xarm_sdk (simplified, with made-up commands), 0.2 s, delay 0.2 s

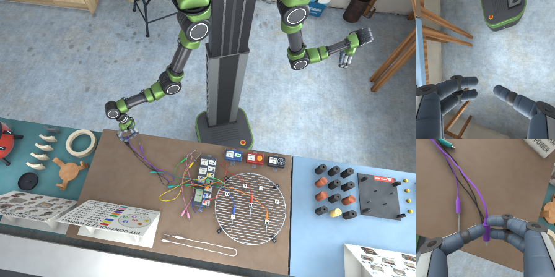R 259 -687 941, 43 -22 -88, 18 -93 32, 3, tips 0 -9 126, 12 10 130, -12 12 130. L 98 663 1091, 24 -18 -96, -91 30 -28, 23, tips 0 21 129, 12 -20 131, -12 -19 131. Base. Camera 987 -344 2389, -40 8 -91, 20 98 0
right.set_servo_cartesian([259.1, -686.7, 940.5, 160.1, -21.1, 18.1])
right.set_gripper_position(22)
right.move_thumb(0.0, -9.4, 125.9)
right.move_index(11.5, 10.3, 129.9)
right.move_middle(-11.5, 11.7, 130.2)
left.set_servo_cartesian([98.4, 663.1, 1090.7, -163.6, -5.1, -109.7])
left.set_gripper_position(156)
left.move_thumb(0.0, 20.6, 129.3)
left.move_index(11.5, -19.7, 130.6)
left.move_middle(-11.5, -19.5, 130.6)
base.move(0.0, 0.0, 0.0)

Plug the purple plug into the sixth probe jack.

right.set_servo_cartesian([296.2, -721.3, 1067.2, 129.0, -56.2, 32.7])
right.set_gripper_position(0)
right.move_thumb(0.0, -1.2, 121.5)
right.move_index(11.5, 1.3, 125.1)
right.move_middle(-11.5, 2.6, 125.8)
left.set_servo_cartesian([98.1, 662.5, 1090.8, -163.7, -5.2, -109.8])
left.move_thumb(0.0, 21.4, 130.0)
left.move_index(11.5, -20.4, 130.6)
left.move_middle(-11.5, -20.1, 130.8)
base.move(-0.1, 0.2, 0.0)
